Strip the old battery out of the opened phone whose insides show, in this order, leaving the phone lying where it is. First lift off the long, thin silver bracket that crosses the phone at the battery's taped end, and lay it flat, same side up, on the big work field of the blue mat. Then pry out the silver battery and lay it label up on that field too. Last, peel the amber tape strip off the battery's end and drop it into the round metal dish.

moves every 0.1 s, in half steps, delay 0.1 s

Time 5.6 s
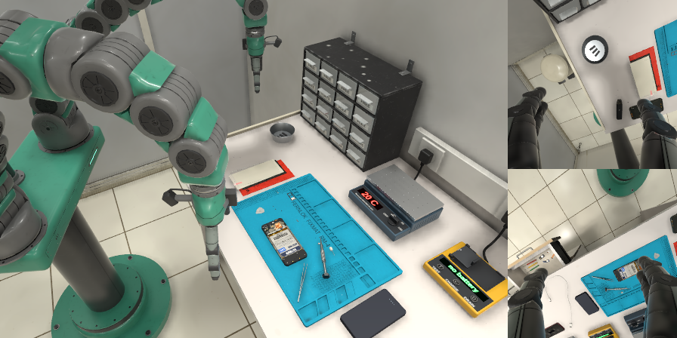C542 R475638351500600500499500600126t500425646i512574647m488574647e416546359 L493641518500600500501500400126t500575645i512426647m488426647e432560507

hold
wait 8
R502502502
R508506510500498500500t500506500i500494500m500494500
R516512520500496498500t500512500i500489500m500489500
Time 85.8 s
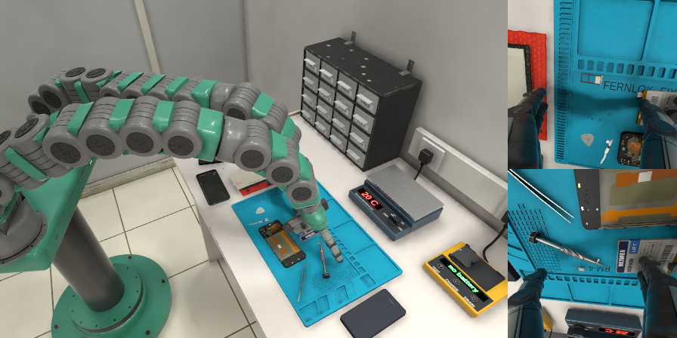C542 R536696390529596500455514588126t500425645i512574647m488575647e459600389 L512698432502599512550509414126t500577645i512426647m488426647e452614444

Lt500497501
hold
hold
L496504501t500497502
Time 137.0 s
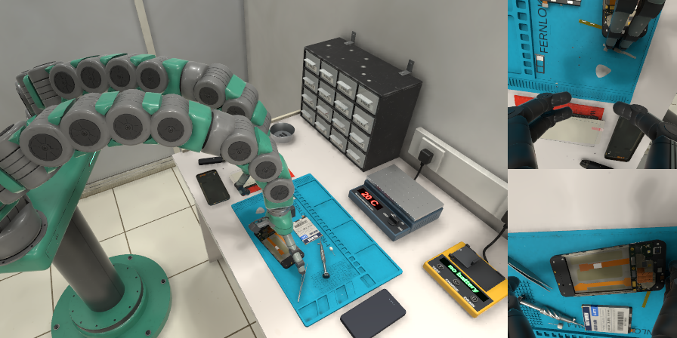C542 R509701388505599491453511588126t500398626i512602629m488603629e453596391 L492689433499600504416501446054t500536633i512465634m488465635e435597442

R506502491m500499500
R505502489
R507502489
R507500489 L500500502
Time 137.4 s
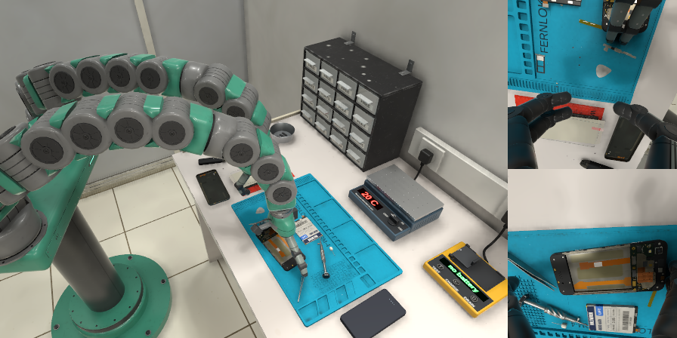C542 R510702386505599491453511588126t500398626i512602629m488601629e454597389 L492689433499600504416501446054t500536633i512465634m488465635e435597442

R506500491
R506500491m500501499
R506500491
R503496497
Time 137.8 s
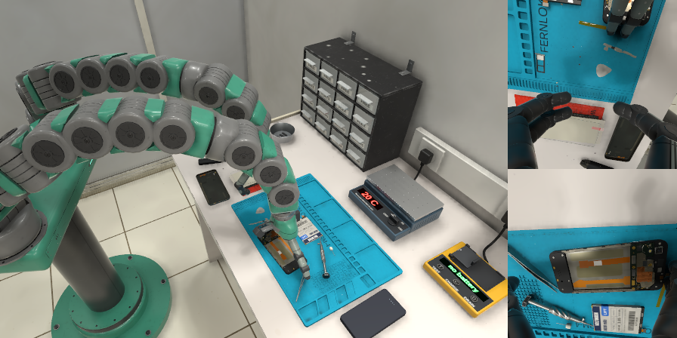C542 R511702384505599491453510588126t500398626i512602629m488601629e455597388 L492689433499600504416501446054t500536633i512465634m488465635e435597442

R500490502m500502499
R499480504
R500470498m500501500
R507462485
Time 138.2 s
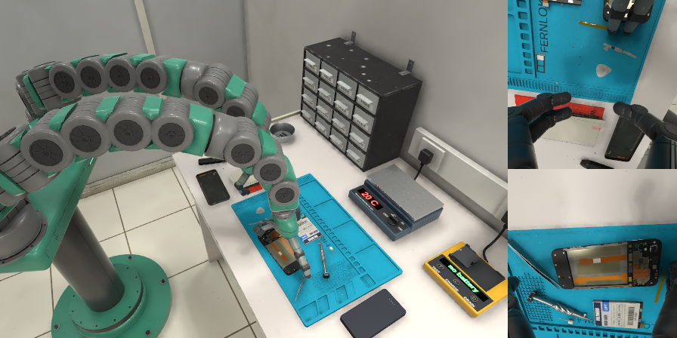C542 R511698384505599491453511588126t500398626i512602629m488604628e454595388 L492689433499600504416501446054t500536633i512465634m488465635e435597442

R517460471
R531464452m500499500
R539470435
R539480429
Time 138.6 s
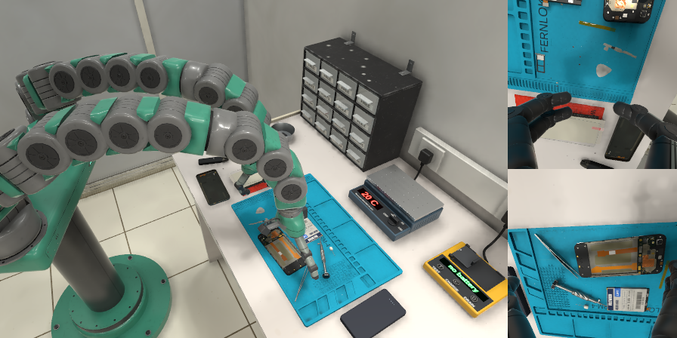C542 R515691377505599491453511588126t500398626i512602629m488602629e455593383 L492689433499600504416501446054t500536633i512465634m488465635e435597442

R537486437
R521496462
R509500486
hold
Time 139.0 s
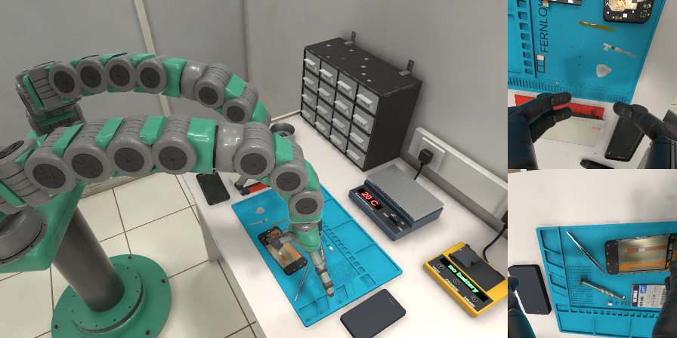C542 R521689366505599491453510588126t500398626i512602629m488602629e459597374 L492689433499600504416501446054t500536633i512465634m488465635e435597442

hold
R505500489 L512504484
R511500478 L524508466
R517500469 L534514448
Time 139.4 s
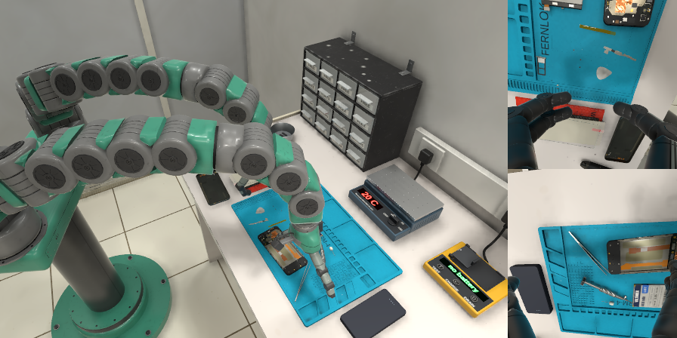C542 R522689364505599491453511588126t500398626i512602629m488602629e459598372 L494690430499600504416501446054t500536633i512465634m488465635e437600439

R520498468 L538518439500500500500
R519500470 L542520434498500498500
R514504476 L539526435e535566471
R507502485 L530534449498500500500e534550487
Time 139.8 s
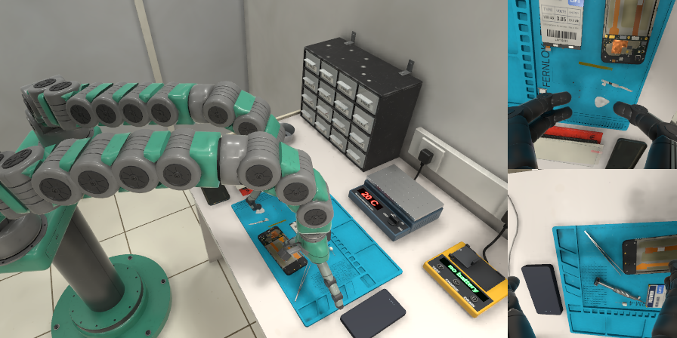C542 R526689358505599491453510588126t500398626i512602629m488602629e461603368 L502693417499600504416501446054t500536633i512465634m488465635e443615430

R501500494 L523538464e527540498
L513536480e516532500
L509528490
R500500500 L503516497
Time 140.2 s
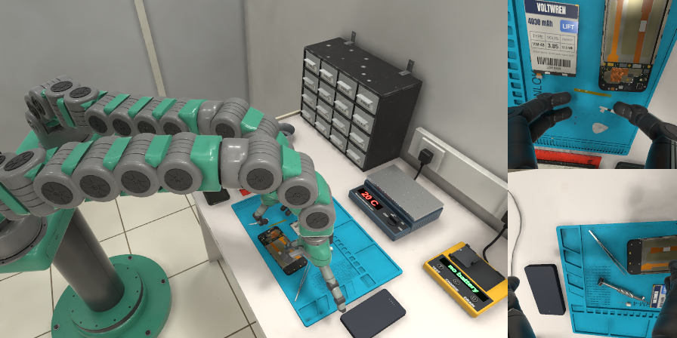C542 R526689357505599491453511588126t500398626i512602629m488602629e462603367 L505700412499600503416501446054t500536633i512465634m488465635e447623429

L500508498
hold
hold
L502504500
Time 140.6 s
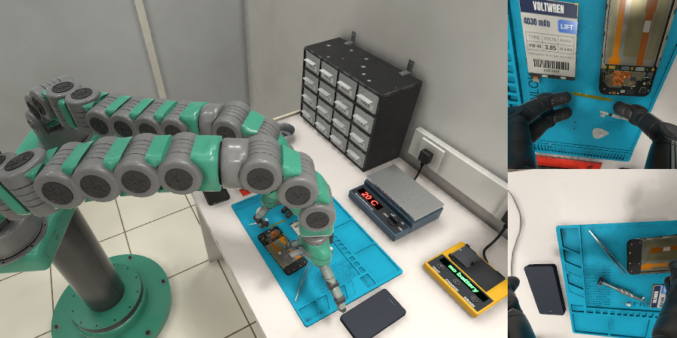C542 R526689357505599491453511588126t500398626i512602629m488602629e462603367 L505701412499600503416501445054t500536633i512465634m488465635e447623429

L502510500
L502512500
L500508500
L500506500
